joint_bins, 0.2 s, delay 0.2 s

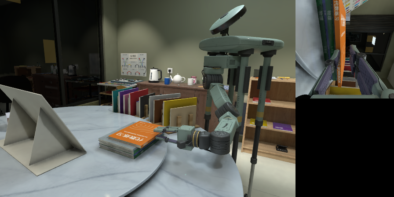R joints -64 66 54 39 48 91 -1, 817 303 65, 53 -84 -8, 4 -7 100, 24. Torso joints 598. Base. Camera 1203 956 379, -44 -88 -21, -90 45 1

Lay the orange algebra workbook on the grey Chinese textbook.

128 127 128 131 128 125 127 51 128 128 128 128
